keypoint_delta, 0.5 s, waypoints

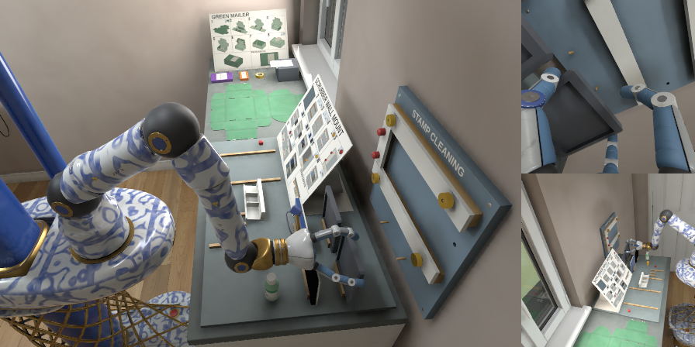R 178 626 440, 100 0 9, 8 -50 -86, 112, tips 0 -80 146, 24 14 145, -68 49 145. Base. Camera 801, -3 67 74, 100 4 0

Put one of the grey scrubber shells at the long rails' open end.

R506432477501491488497505512t501529504i501500500m525462507 B500500500
